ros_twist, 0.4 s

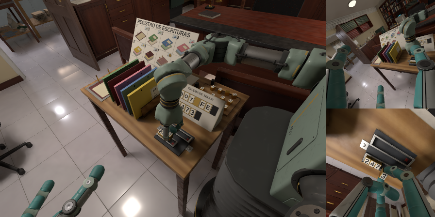R 431 88 912, 3 10 -99, -99 11 -2, 27, tips 0 28 102, 16 9 148, -16 10 148. L 433 389 1175, 54 -84 -7, -84 -54 -3, 142, tips 0 82 147, 71 -41 147, -71 -41 147. Camera 211 345 1411, 46 -51 -73, -80 -60 -8

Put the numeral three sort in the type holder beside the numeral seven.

right_twist: {linear: {x: 0.002, y: -0.003, z: -0.027}, angular: {x: 0.07, y: -0.04, z: -0.10}}
right_gripper: {position: 0.012}
right_thumb: {thumb_x: 0.000, thumb_y: 0.000, thumb_z: 0.000}
right_index: {index_x: 0.000, index_y: 0.000, index_z: 0.000}
right_middle: {middle_x: 0.000, middle_y: 0.000, middle_z: 0.000}
left_twist: {linear: {x: 0.000, y: 0.000, z: 0.000}, angular: {x: 0.00, y: 0.00, z: 0.00}}
left_gripper: {position: 0.142}
left_thumb: {thumb_x: 0.000, thumb_y: 0.000, thumb_z: 0.000}
left_index: {index_x: 0.000, index_y: 0.000, index_z: 0.000}
left_middle: {middle_x: 0.000, middle_y: 0.000, middle_z: 0.000}
